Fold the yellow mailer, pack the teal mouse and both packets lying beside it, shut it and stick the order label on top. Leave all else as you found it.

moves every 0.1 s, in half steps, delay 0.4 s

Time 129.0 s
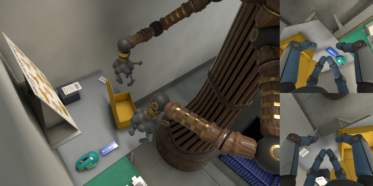C549 R480720469492600502441497420046t500448679i552500679m500513679r487500679e542670555 L502716365466594502564524427048t500555679i554500679m500487679r487500680e608630306

R452524547503532518500 L418522461498480501500e432510529
R452524547503532518500 L418540478499478503500e426524540
R453524544503532518500 L430558508499478503500
R454522542503532518500 L445568530497480503500
R455518537503532518500 L462564539496484501500
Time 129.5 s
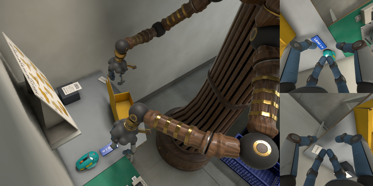C549 R468727481480598508422489439046t500448679i552500679m500513679r487500679e546673557 L482717350467594496575524438048t500555679i554500679m500487679r487500680e597630309

R456516535503530518500 L475548534498488501500
R463514527502526516500e499504477 L488524520499492503500
R474510521503520512500e498504477
R487504511501512508500 L503498503
hold
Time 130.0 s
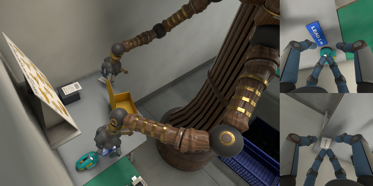C549 R453733493469593518409477465046t500448679i552500679m500513679r487500679e547675556 L464733351468594490585523453048t500555679i554500679m500487679r487500680e580640321

hold
hold
R485512512 L503510512500502500500
R471524524 L504522522
R465526527500498500500 L504528520500502500500e487510516
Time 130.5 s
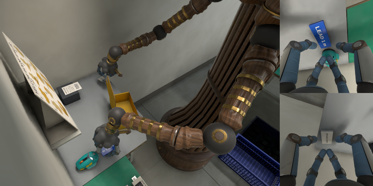C549 R447735498464590525407469479046t500448679i552500679m500513679r487500679e548676553 L462737354468594489586524456048t500555679i554500679m500487679r487500680e578642324

R470526523 L503526512
R481524516 L502522506
R490520513 L503520503
R497510508
hold
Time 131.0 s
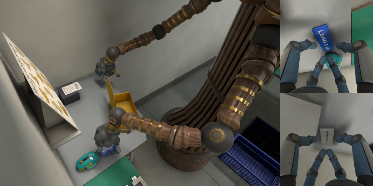C549 R441740502464590525407469478046t500448679i552500679m500513679r487500679e546675553 L462741357468594489586524455048t500555679i554500679m500487679r487500680e577644326

L501500502t500501500
hold
Rt500503500i497500500m500496499r504500499 Lt500497500i496500500m500504500r504500500
R500500500t500505500i495500500m500494499r506500499 Lt500495500i494500500m500506500r506500500
Rt500505500i495500500 L501502502m500506499r507499499
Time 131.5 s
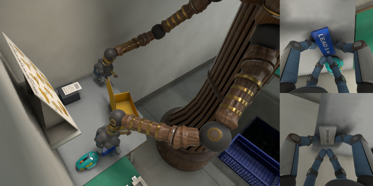C549 R438744504464590525407469478045t500448679i552500679m500513679r487500679e545674552 L462745357468594489586524455047t500554679i554500679m500487679r487500680e577646327

Rt500505500i495500500m499495499r506501499 Lt500495500i494500500m500506499
Rt500505500i495500500r505501499 Lt500495500i494500500
Rt500505500i495500500m498496499 Lt500495500i494500500
Rt500505500i495500500 Lt500499500i494500500m498504498
Rt500505500i495500500 Lt500501500i494500499
Rt500505500i495500500 Li493501499
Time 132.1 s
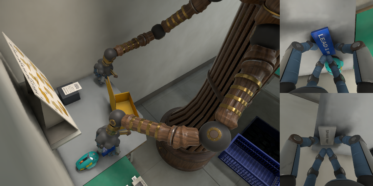C549 R438745504464590525408469478036t500454679i546500679m502510680r490499680e545674552 L462745357468594489586524454038t500548679i548500679m502490681r491502681e577646328

Rt500505500i495500500 Li493501499
Rt500505500i495500500
Rt500505500i498500500 Li494501500
Rt500501500i497499499m498495498r505502498 L503498501
Rt500505498i491499496m498488494r512502494 Li494501499
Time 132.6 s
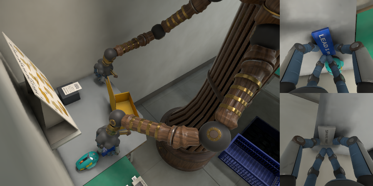C549 R438745504464590525408469478029t500461679i540500679m502509681r491498681e545674552 L462746357468594489586524454036t500547679i542499679m502491681r491502680e577646328

Rt500509495i484499493m498482489r518502489 Li493502499
Rt500512494i481498491m497479486r521503486 Li493502499
Ri483496493m495481488 Li494502499
Rm493484490r516507490 Li493502499
Rr514508491
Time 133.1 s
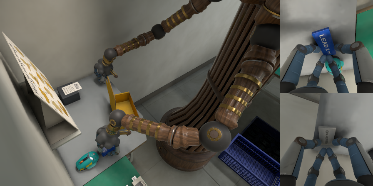C549 R438744504464590525408469478024t500465679i538502679m503508680r492497680e545674552 L462745357468594489586524454037t500547679i537498680m502491681r491502680e577646328

Li494502499
Li494503499
Li494503499
Li494503500
Li494503500
